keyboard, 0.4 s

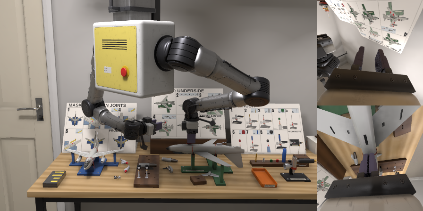R 160 486 1445, 0 100 0, -1 0 -100, 2. L -8 428 1526, 68 3 73, -72 -12 68, 31. Base. Camera 643, 0 21 98, 100 0 0

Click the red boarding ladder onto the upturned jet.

R> f2 x2
